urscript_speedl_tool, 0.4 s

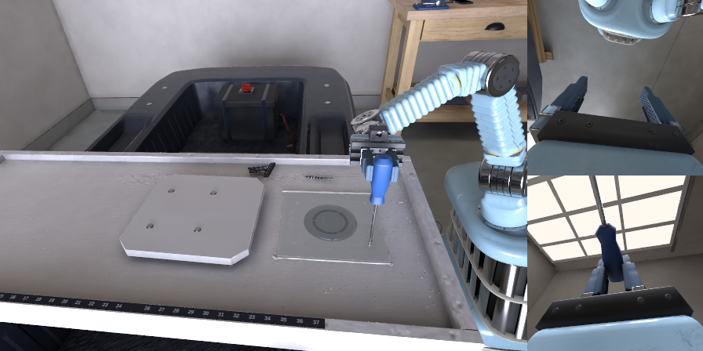R 174 338 458, -19 -19 -96, 98 -1 -19, 28. L 798 337 517, 0 100 0, 99 0 -13, 94. Camera 1298, -4 59 81, 100 7 0

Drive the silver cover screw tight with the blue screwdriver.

speedl(in_tool([0.000, -0.002, 0.001, -0.61, -0.01, 0.13]), a=5) # right
rq_move(255) # right
speedl(in_tool([0.000, 0.000, 0.000, 0.00, 0.00, 0.00]), a=5) # left
rq_move(0) # left
